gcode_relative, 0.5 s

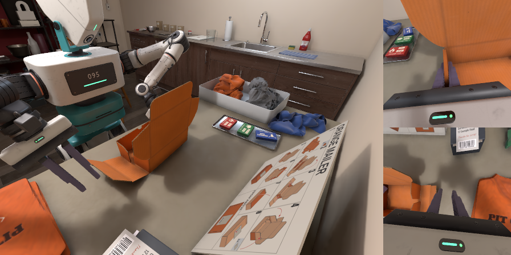R 518 -262 116, 35 24 -91, -4 -96 -27, 31. L 507 139 28, 83 4 -56, 5 -100 0, 9. Base. Camera 904 -347 495, -48 67 -57, 81 59 2

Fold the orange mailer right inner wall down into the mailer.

T1 G91 G1 X11.7 Y-1.7 Z-43.8 A-0.5 B-2.1 C4.2 S30.9
T2 G91 G1 X0.0 Y0.0 Z0.0 A0.0 B0.0 C0.0 S8.6
